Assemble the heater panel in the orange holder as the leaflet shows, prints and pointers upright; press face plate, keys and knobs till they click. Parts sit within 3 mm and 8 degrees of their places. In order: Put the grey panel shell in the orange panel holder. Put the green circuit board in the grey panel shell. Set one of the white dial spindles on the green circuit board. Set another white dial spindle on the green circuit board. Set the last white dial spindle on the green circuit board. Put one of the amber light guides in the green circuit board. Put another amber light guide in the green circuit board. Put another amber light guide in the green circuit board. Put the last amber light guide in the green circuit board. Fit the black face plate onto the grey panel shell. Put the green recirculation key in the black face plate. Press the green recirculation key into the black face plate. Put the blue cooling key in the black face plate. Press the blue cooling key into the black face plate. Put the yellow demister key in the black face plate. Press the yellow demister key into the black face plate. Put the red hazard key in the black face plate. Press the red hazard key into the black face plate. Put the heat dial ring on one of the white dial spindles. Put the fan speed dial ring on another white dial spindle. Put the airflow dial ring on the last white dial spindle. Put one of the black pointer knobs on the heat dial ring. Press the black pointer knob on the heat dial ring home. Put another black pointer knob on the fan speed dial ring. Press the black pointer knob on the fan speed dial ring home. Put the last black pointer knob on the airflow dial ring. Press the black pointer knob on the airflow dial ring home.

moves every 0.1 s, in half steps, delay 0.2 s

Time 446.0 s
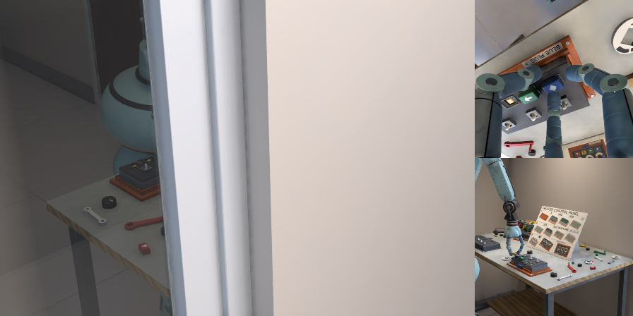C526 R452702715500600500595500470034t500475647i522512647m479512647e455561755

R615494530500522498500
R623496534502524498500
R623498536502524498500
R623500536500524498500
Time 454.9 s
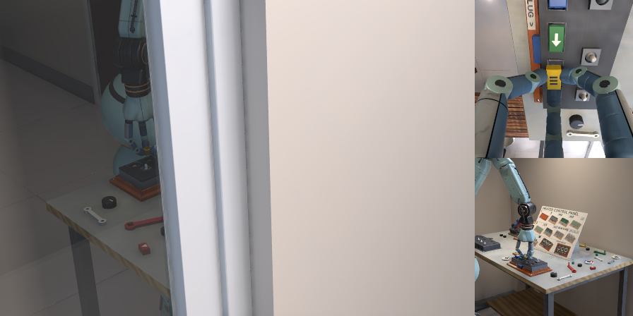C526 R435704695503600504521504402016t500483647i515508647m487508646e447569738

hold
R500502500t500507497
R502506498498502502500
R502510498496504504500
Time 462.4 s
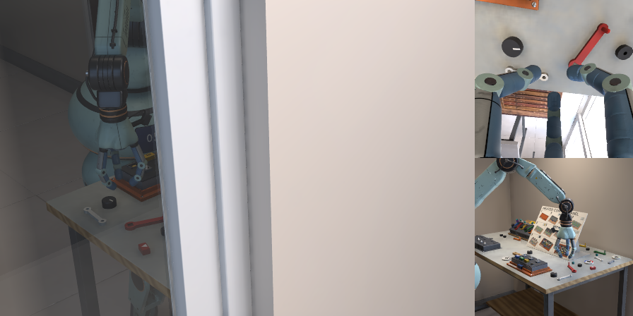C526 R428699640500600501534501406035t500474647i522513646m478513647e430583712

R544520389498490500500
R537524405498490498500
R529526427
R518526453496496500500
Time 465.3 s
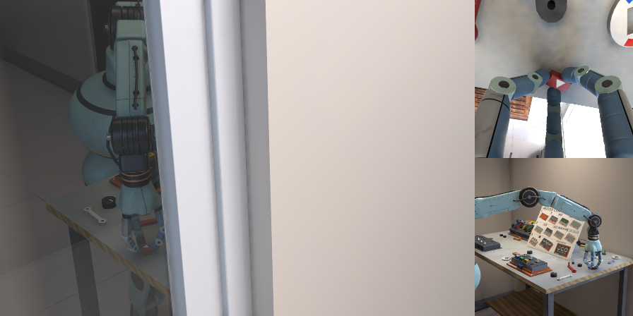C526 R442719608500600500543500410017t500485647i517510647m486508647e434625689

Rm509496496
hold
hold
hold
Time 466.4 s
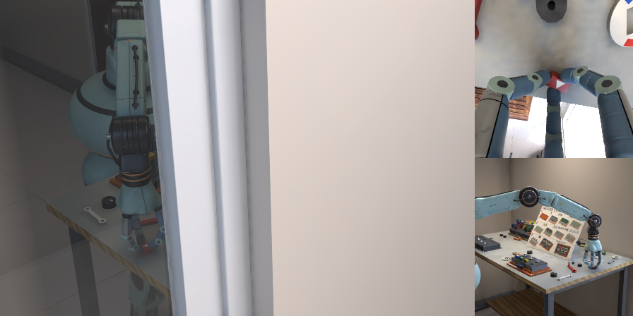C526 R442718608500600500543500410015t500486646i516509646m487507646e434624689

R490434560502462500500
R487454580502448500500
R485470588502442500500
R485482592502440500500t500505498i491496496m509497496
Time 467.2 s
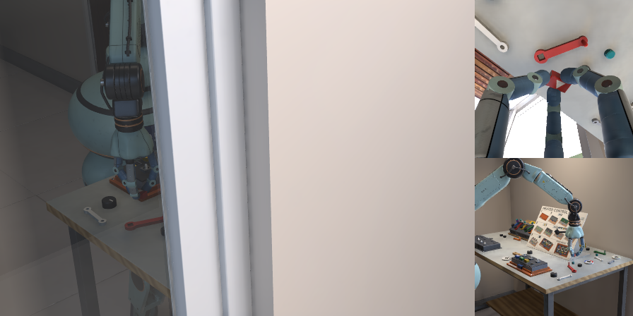C526 R437699635501600500588500453015t500486646i516509646m487507646e433589708

R483494591502440500500
R483494589502440500500
R485494592502440500500
R485494592502438500500
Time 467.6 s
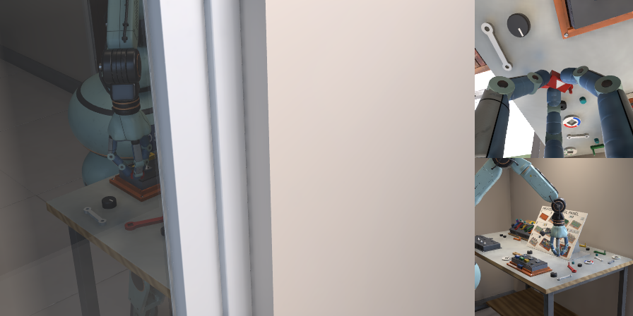C526 R433698655501600501600499496015t500486646i516509646m487507646e432577720

R485498590502440500500
R485504588502442500500
R488518570502454500500
R492532552502466500500
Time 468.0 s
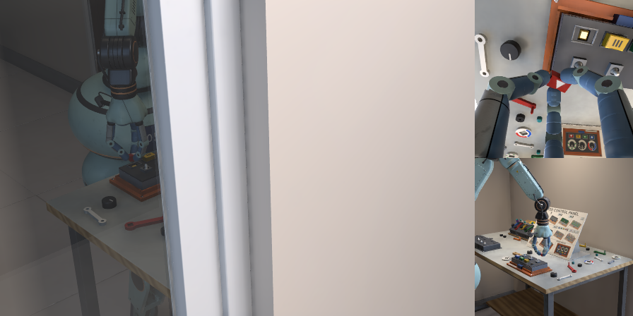C526 R429697675501600501591499541015t500486646i516509646m487507646e431568732

R495536526502482500500
R498530508
R500516502500498500500
hold
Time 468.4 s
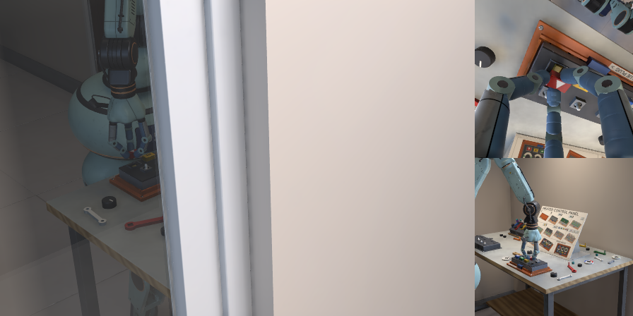C526 R427703687501600502577498564015t500486646i516509646m487507646e431567734

R500500500
hold
hold
hold
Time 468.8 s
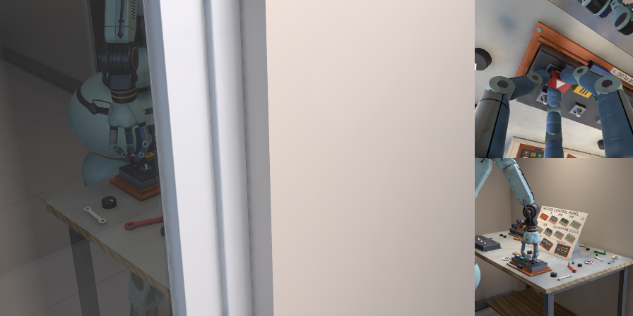C526 R427705687501600502577498564015t500486646i516509646m487507646e431568732

R500506498
R502514498t500504498i490497495m509497496
R502514498
R500512500500502500500
hold
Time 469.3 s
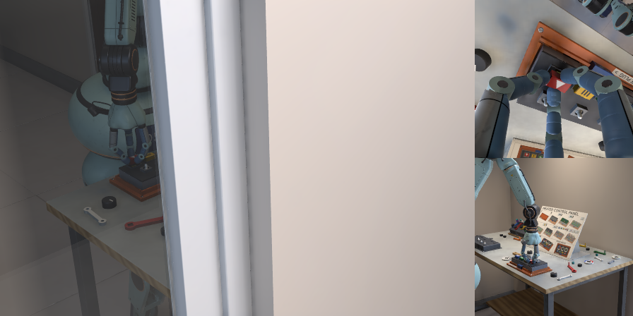C526 R427706687501600502577498564015t500486646i515509646m487507646e431569731

R500502500
hold
hold
Rt500502499i495498498m505499498
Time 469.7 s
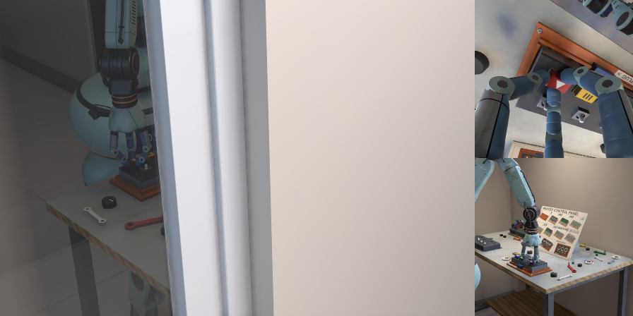C526 R427708687501600502577498564015t500486646i515509646m487507646e431570730

Rt500501500i499500500m501500500
Rt500498500i502501500m498501500
Rt500496500i503502500m496502500
Rt500492500i506503500m493504500
Rt500493500i506503500
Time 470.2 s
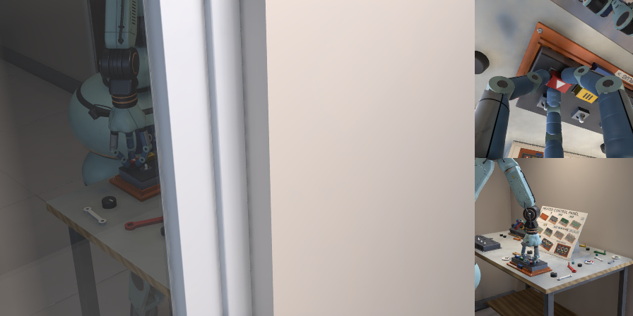C526 R427708687501600502577498564017t500485646i517510646m486508647e431570730

Ri502501500m497502500
Ri499500501
R500490500
R500472500
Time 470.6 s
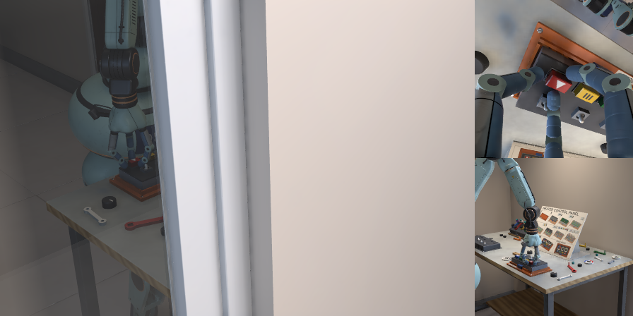C526 R427708687501600502577498564031t500478646i522513646m480511647e431570730

R492468506
R479482517
R477500519500500502500t500499501
R484508511
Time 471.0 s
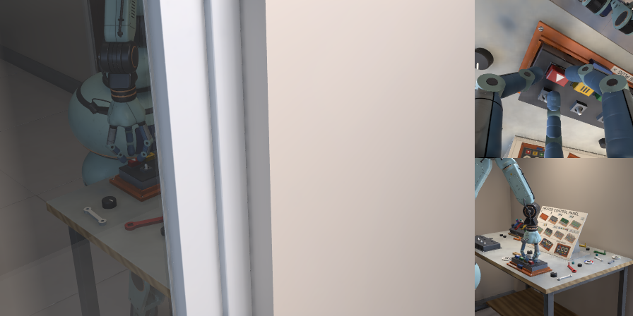C526 R426703687501600502577498564031t500477646i520512647m480512647e431567733

R490516508
R488526506
R490524504
R494518504
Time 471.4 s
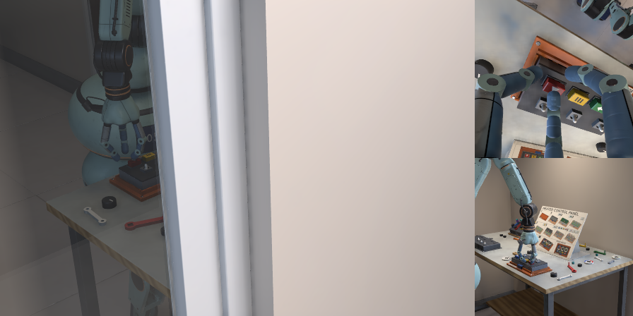C526 R422705690500600502577499564031t500476647i520512647m480512647e430567734

R498508502
R504494500m499500504
R508490498m498500503
R506492498
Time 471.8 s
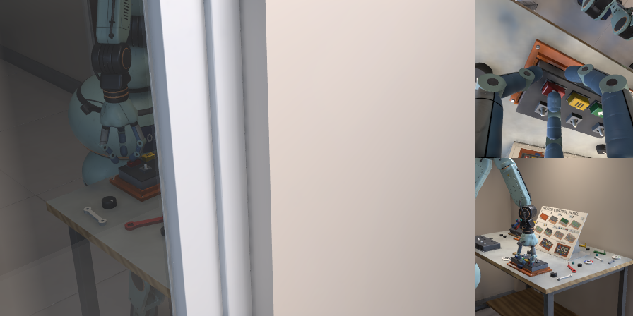C526 R422706690501600501577499564031t500476647i520512647m480512645e429567733

Rm500500499
hold
hold
R500484498t500489500i510505500m491506500
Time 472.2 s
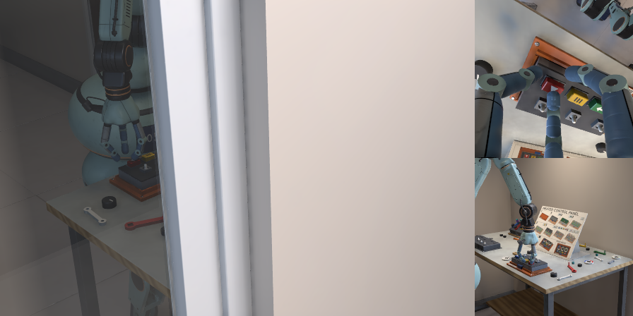C526 R423704690500600502577499564032t500476647i520512647m479512647e430567734

R504470492t500483500i515508500m486509500
R521474459
R543482421500498500500
R556492398
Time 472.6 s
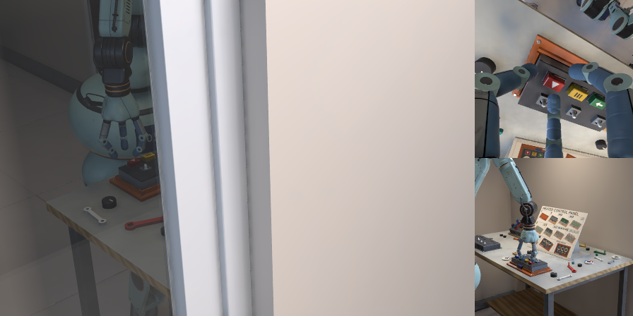C526 R423701689500600502577499564049t500466647i528516647m472516647e430566737

R560498392
R560500392m499500500
R562502388
R562504388498498498500
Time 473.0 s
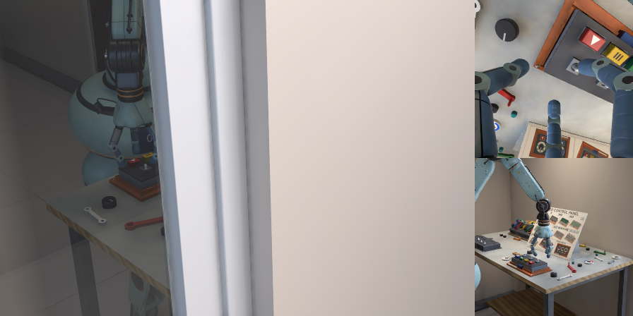C526 R434698670499600502577499564065t500459647i535520647m465520647e434571727

R562506388
R560508390
R560512390
R560518390
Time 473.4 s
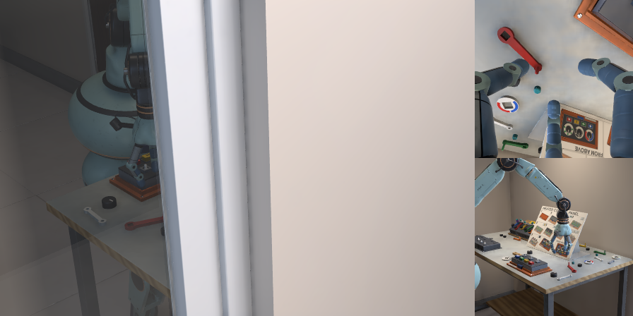C526 R448699645500600502576499565065t500459647i535520647m465520647e439584713

R558522394
R547526410498498500500
R537528427
R524524453
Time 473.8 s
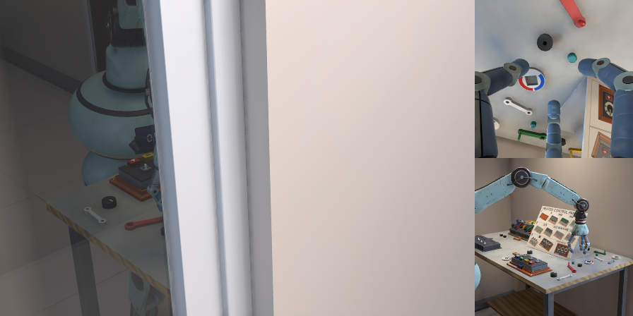C526 R462702622500600502576499565065t500459647i535520647m465520647e444606699

R513520476
R504512490
hold
hold
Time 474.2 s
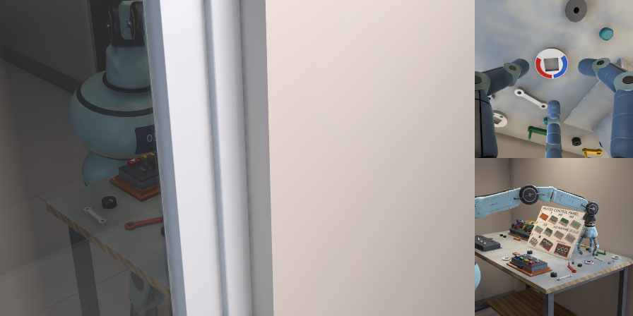C526 R468708611499600502575499566065t500459647i535520647m465520647e447624692

hold
R500514500
R500530500
R500542500
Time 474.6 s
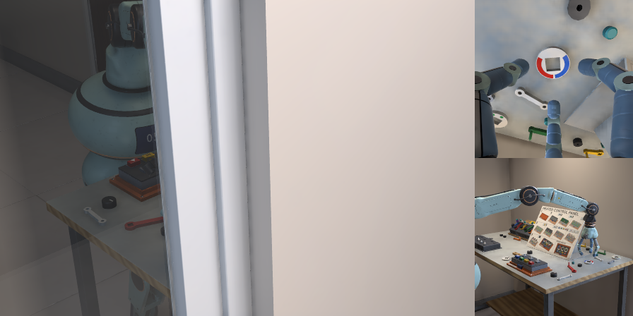C526 R468708611500600502575499566065t500459647i535520647m465520647e447625692

R500548500
R500540500
R500526500
R500514500
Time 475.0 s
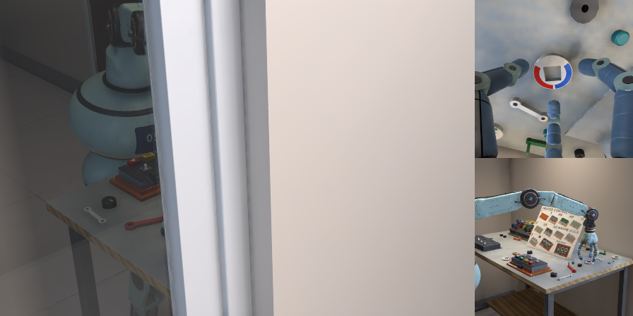C526 R468717611500600502575499566065t500459647i535520647m465520647e447629691

hold
Rt500506499i495497499m504498500
hold
Rt500505500
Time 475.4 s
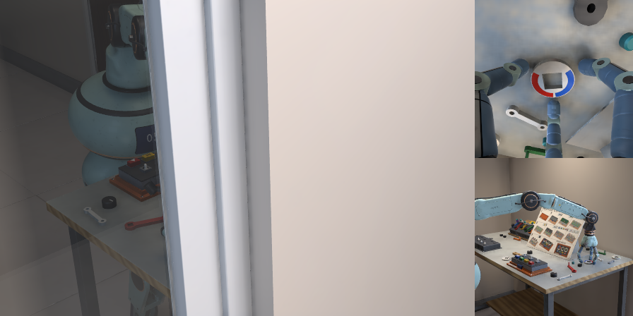C526 R468720611500600502575499566065t500459647i535520647m465520646e447631690

Rt500504500i496498500m504497500
R498502500500500500500t500504500i496498500m504498500
Rt500505500m504498500
Rt500505500i496498500m504498500
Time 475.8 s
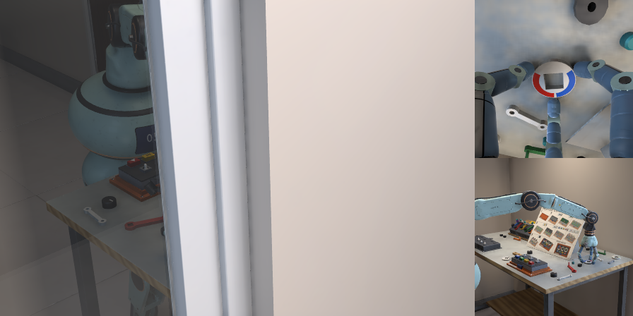C526 R468720611500600501575499566054t500466646i530517646m468518646e447631690

Rt500501500i498499500m502499500
Rt500504498i494496498m506496498
Ri493496498m507495498
Rt500506499i492496498m508495498
Rt500506499
Ri493496498
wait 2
R500486500
R500466504
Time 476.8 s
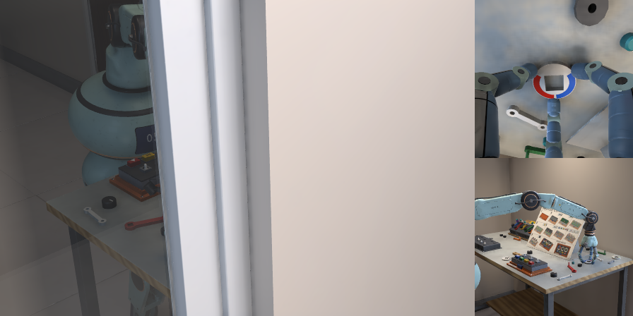C526 R468720611500600501575499566049t500469647i527516646m470517646e447631690

R497440520500504500500
R497426542500508500500
R495430574500514500500
R492450602500518500500
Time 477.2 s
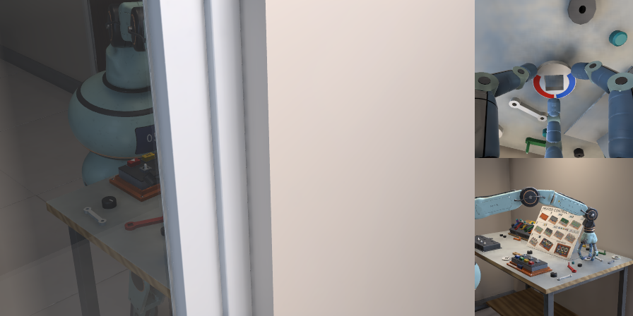C526 R468713612500600501576499565049t500469647i527516646m470517646e447624692

R490464618502520500500
R490476624502522500500
R490486622502522502500
R490490622502522502500
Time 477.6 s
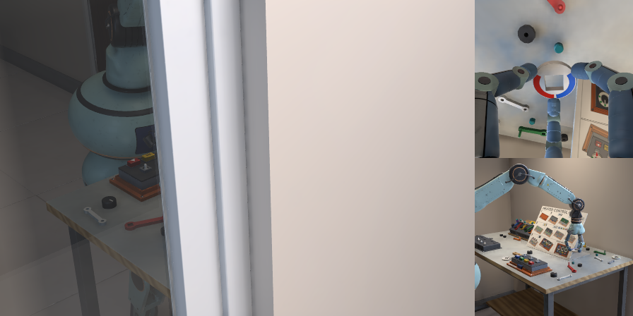C526 R465701632501600500584499555049t500469647i527516646m470517646e446595706

R490492624504524500500
R492494624504524500500
R492494622502522500500
R490494624502522500500
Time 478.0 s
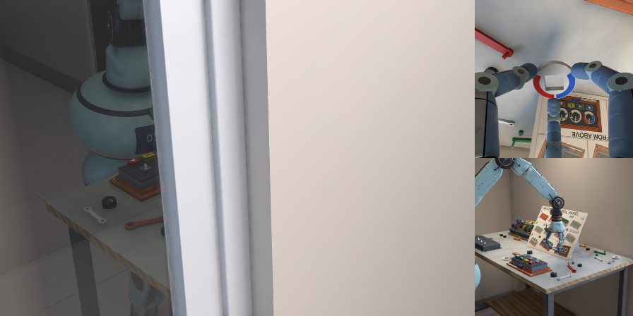C526 R463699659500600500592500539049t500469647i527516646m470517646e445578722

R490496622502522500500
R492502616502520500500
R495518594502516500500
R496532566502512500500m508497498
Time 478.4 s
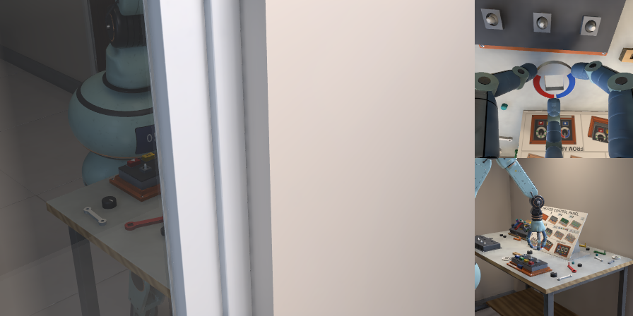C526 R460697686500600500597500523049t500469647i527516646m470517646e442567738

R497534534
R500528510502502500500
R500516500
hold
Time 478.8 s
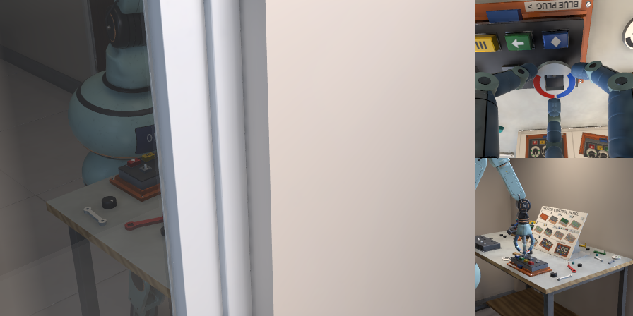C526 R458703701500600500599500514048t500469647i528516646m470518646e442565743

hold
hold
R500508500502502500500
R500516500
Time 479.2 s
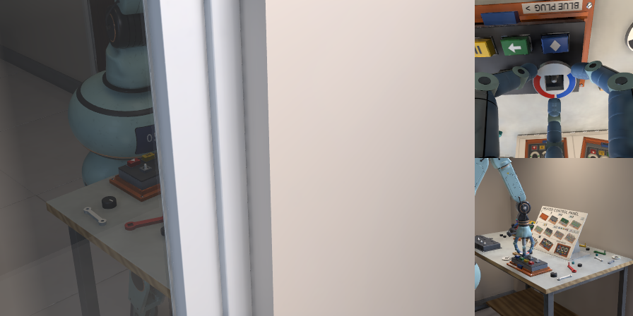C526 R458705701500600501599500514048t500469647i528516646m471518646e443566741

R500516498500502500500
R500514498
R500510500
Rt500506498m506495498
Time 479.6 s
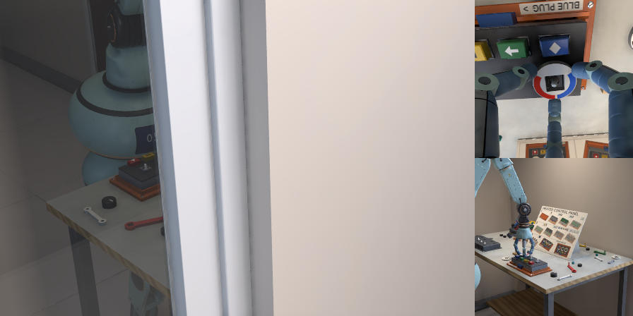C526 R458707701500600502599500513048t500470646i528515646m471518646e444567739

hold
hold
R500498500
R500490500
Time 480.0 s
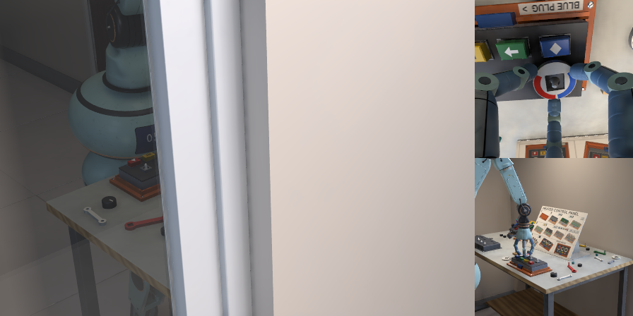C526 R458708701500600502599499513046t500470646i526515645m471517646e444568738

R500486500
R498484500i496498499m506494498
R500490500
hold
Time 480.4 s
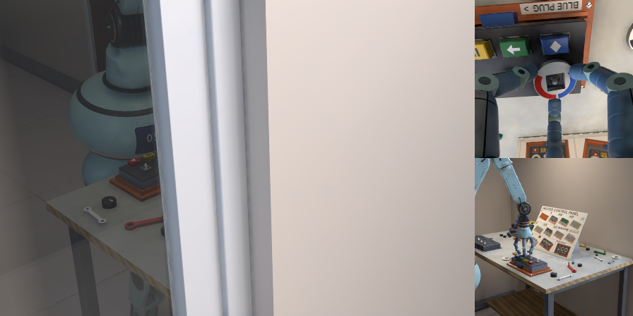C526 R458705701500600502599500513045t500470646i525514646m472518646e443567740

hold
hold
R498500498504500498500
R498500498508500496500m506493499
R496502498512502494500
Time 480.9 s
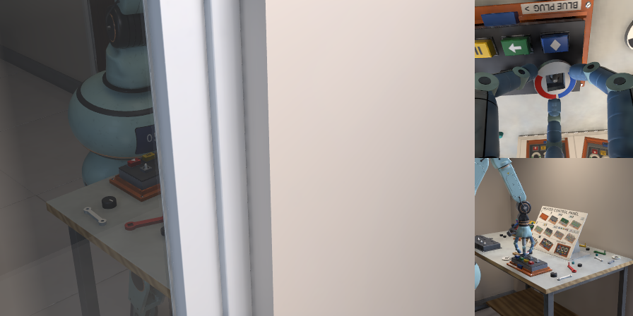C526 R458705701500600502599500513045t500470646i525515646m471517646e443566741

R498504496514502492500
R498502496514500490500
R498502498512500490500i495497499m507497498
R498506498510500492500
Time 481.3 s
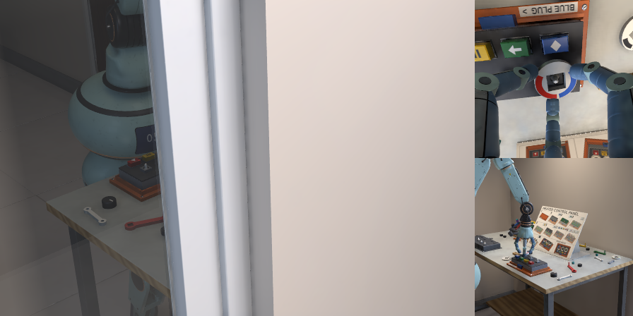C526 R458705701504599510599495511045t500471646i526515646m471515647e442568737

R498512498508500496500
R500516498504500498500
R500514498
R500512500
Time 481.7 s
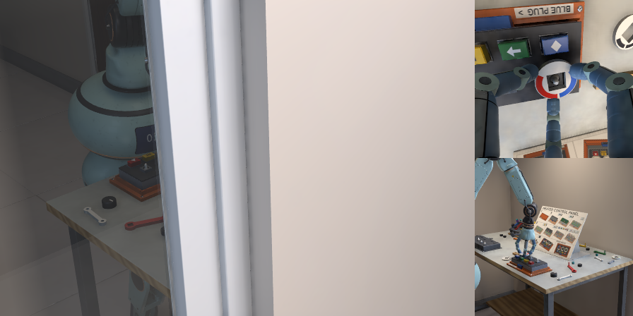C526 R458706701509598518599489511045t500471646i526515647m471516647e442570733

Ri493497497
Ri493495497
hold
R502504500m502500500
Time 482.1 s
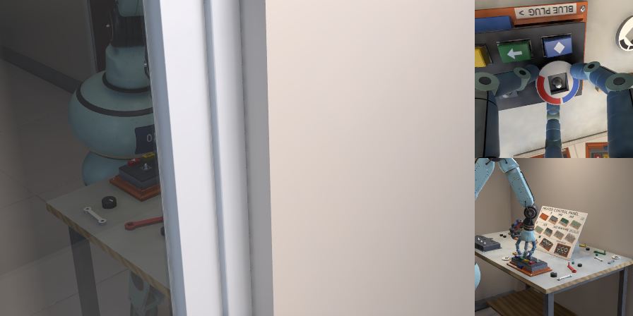C526 R458708701509598518599488511042t500472645i526515647m475513646e442571731

R502496500
R502488500
R502484500t500505499i493494497
R502484500m504499499
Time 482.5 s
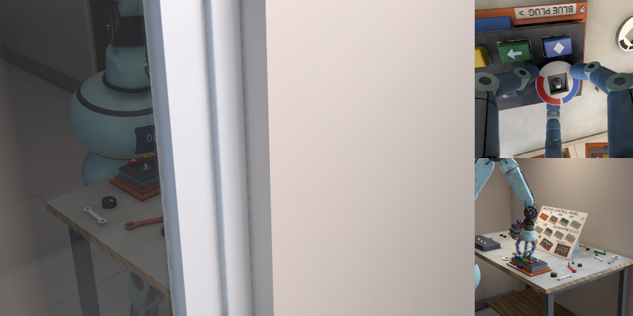C526 R458708701509598518599489511041t500472645i526515646m475513646e442571732

Rt500503500i496499500m504498499
Rt500500502i500502503m502499501
Rt500500502i500501503m501499502
Rt500502501i498500501m502499501
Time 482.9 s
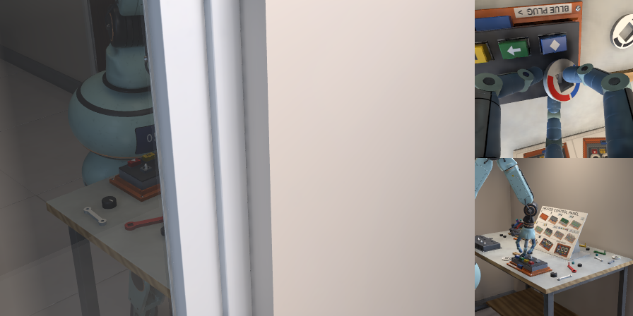C526 R458705701510598518599488511030t500477645i519510644m479513645e441569734

Rt500504500i496498500m504498500
Rt500504500i496498500m505497500
Rt500504500i496498500
Rt500504500i496497500m504497500
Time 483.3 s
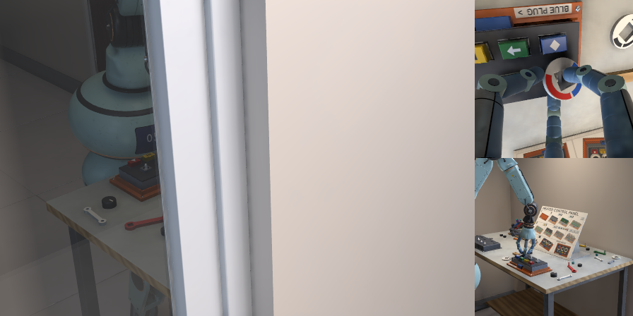C526 R458705701510598518599488511027t500479646i518510646m481511647e441569734

Rt500497500i503502500m498501500
R498502498
R494504494
R492504492i502501500
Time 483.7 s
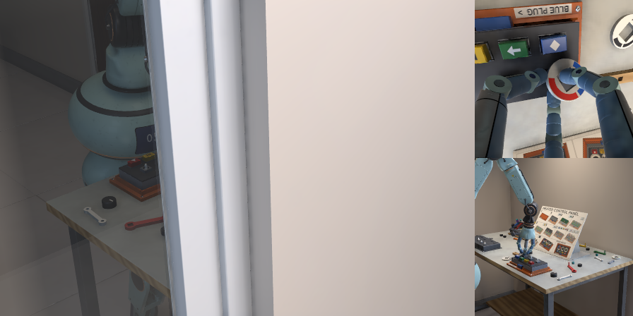C526 R458705701510598518599488511019t500482646i515508647m484509647e441569734

R492502492
R494502492
R494502494
R496502496i497499499
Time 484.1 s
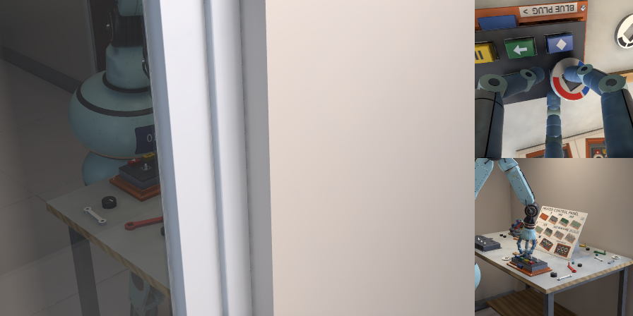C526 R457705699510598518599488511028t500478646i520511647m481511647e441570733

hold
Ri496498499
hold
Ri499500500
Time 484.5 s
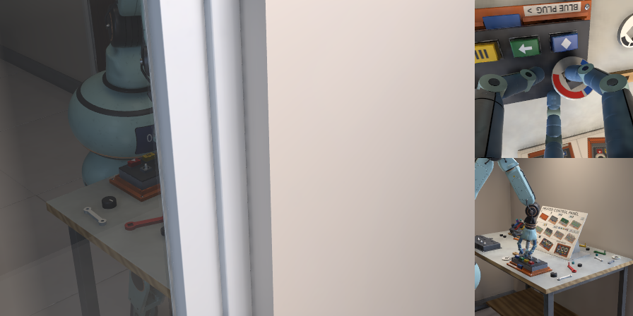C526 R456705698510598519599488511028t500478646i520511647m481511647e441570732

Ri501500500
hold
hold
hold
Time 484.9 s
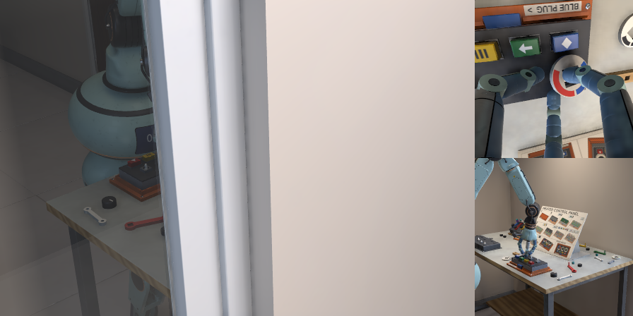C526 R456706698510598518599488511026t500478646i518510646m481511647e441570732

hold
hold
hold
Rt500495500i504503500m496503500
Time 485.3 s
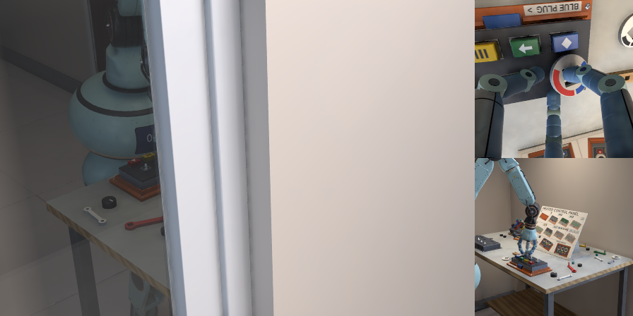C526 R456706698510598518599488511027t500478646i519510646m481511647e441570732

Rt500493500i506504500m494504500
Rt500494500
hold
hold
